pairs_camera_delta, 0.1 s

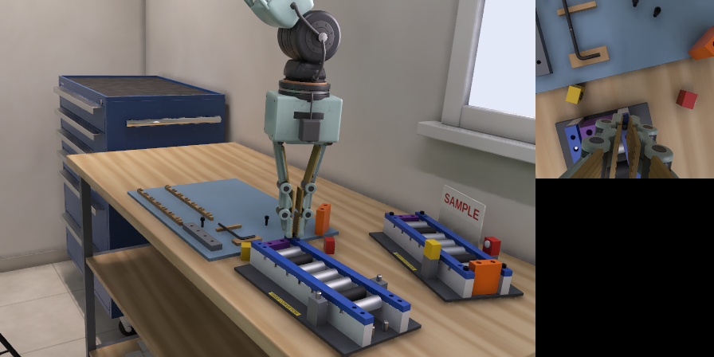R 47 84 991, -6 96 27, 97 0 22, 8. Base. Camera 429, 6 -96 -27

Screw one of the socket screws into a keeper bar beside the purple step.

position x=+1 y=+0 z=+0 rotation rx=-1.0 ry=+19.7 rz=+5.2 grip=-8 | base forward=+0 left=+0 turn_left=+0.0
